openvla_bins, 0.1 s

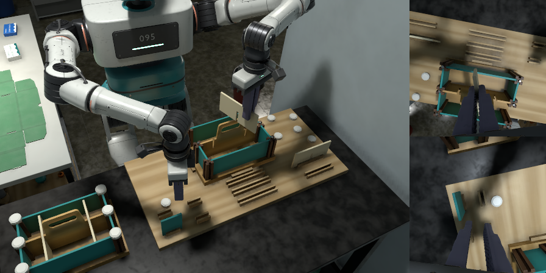R -73 155 1008, -2 69 72, -9 -72 69, 22. L 129 -67 1066, -2 69 72, -71 50 -50, 5. Base. Camera 986, 2 -69 -72

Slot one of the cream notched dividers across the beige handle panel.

125 136 125 129 118 118 44 114 130 131 128 138 138 0 128 128 128
